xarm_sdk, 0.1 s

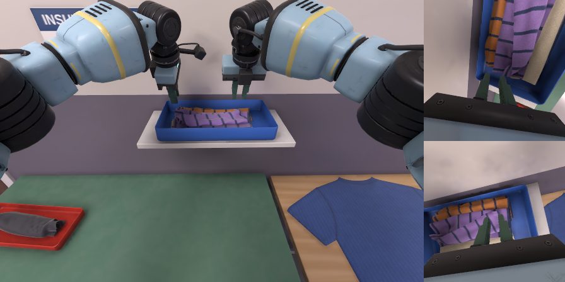R 657 -83 414, 40 0 -92, 1 -100 1, 19. L 655 114 410, 37 1 -93, -93 2 -37, 21. Base. Head 0 36. Camera 107 0 634, 81 0 -58, 0 -100 0
right.set_servo_cartesian([656.6, -83.0, 414.4, 179.6, -23.5, 0.9])
right.set_gripper_position(143)
left.set_servo_cartesian([655.4, 113.9, 410.0, -158.0, 0.9, -90.9])
left.set_gripper_position(162)
base.move(0.0, 0.0, 0.0)
head.move(0.0, 35.6)

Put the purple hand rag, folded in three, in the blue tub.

right.set_servo_cartesian([656.9, -83.2, 413.9, 179.6, -23.5, 0.9])
left.set_servo_cartesian([652.9, 112.9, 407.2, -160.6, 2.7, -97.0])
base.move(0.0, -0.1, 0.0)
